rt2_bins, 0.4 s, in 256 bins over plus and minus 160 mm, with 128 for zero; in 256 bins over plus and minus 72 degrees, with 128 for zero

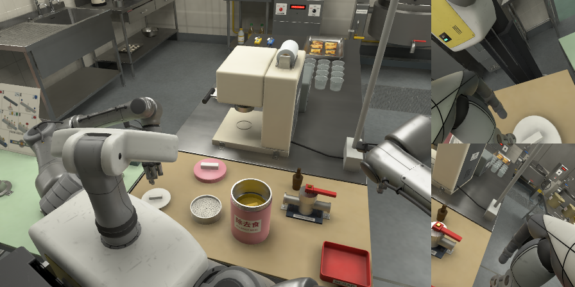R 563 -327 302, 1 0 -100, 98 18 1, 11, tips 15 32 135, 16 70 136, 7 47 80, -11 44 71. L 395 331 117, 0 -1 -100, 74 67 0, 14, tips 15 -29 134, 17 -72 135, 7 -47 80, -11 -44 71. Base. Camera -129 -356 854, 64 49 -59, 59 -81 -4

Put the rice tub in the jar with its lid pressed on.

0 128 128 128 128 128 128 229 128 128 128 128 128 128 128 128 128 128 128 128 127 132 88 128 128 128 221 128 128 128 128 128 128 128 128 128 128 128 128 128 128 128
